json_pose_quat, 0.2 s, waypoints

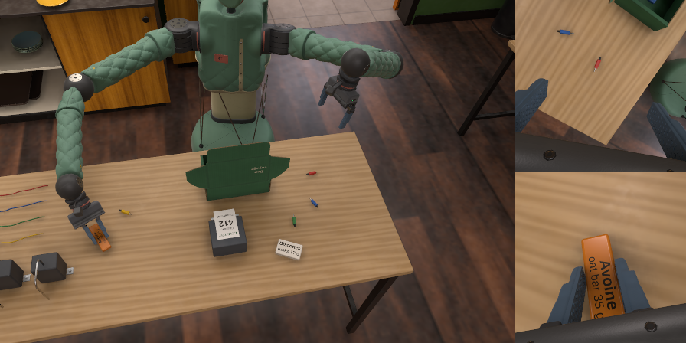R 1088 -424 30, 55 43 -72, 62 -79 0, 33. L 761 373 351, 10 -18 -98, -86 -51 0, 110. Base. Camera 1783 81 1423, -58 3 -81, 0 100 4
{"right": {"position": [1.088, -0.424, 0.030], "rotation": [0.121, -0.877, -0.303, -0.354], "gripper": 0.033}, "left": {"position": [0.761, 0.373, 0.351], "rotation": [0.053, 0.864, -0.493, 0.089], "gripper": 0.110}, "base": [0.000, 0.000, 0.000]}

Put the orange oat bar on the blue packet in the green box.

{"right": {"position": [1.072, -0.406, 0.066], "rotation": [0.114, -0.879, -0.296, -0.354], "gripper": 0.030}, "left": {"position": [0.777, 0.347, 0.324], "rotation": [0.085, 0.841, -0.519, 0.127], "gripper": 0.107}}
